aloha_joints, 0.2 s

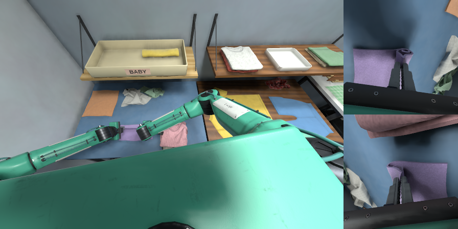R joints 57 3 -112 88 23 -77 27, 477 92 46, 52 0 -86, -85 16 -51, 4. L joints 37 57 -84 106 17 -42 -21, 503 275 46, 50 -16 -85, 85 -11 52, 4. Torso joints 793. Base. Camera 120 -10 807, 49 -9 -87, -18 -98 0
[0.640, 0.991, -1.462, 1.852, 0.301, -0.727, -0.364, 0.04, 0.988, 0.049, -1.950, 1.537, 0.399, -1.336, 0.472, 0.04, 0.793, 0.000, 0.000, 0.000]

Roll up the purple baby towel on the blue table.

[0.512, 1.004, -1.393, 1.863, 0.035, -0.682, -0.215, 0.05, 0.967, 0.014, -2.015, 1.536, 0.278, -1.412, 0.560, 0.05, 0.793, 0.000, 0.000, 0.001]
